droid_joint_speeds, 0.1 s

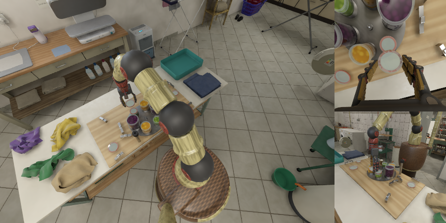R joints -2 39 24 74 0 42 17, 706 28 140, 0 0 -100, 26 97 0, 76. Torso joints 327. Camera 36 152 1003, 42 -31 -85, -59 -80 0

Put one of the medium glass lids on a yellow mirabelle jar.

[0.31, -0.25, 0.11, 0.28, 0.00, -0.15, -0.31, 0.50, 0.000]
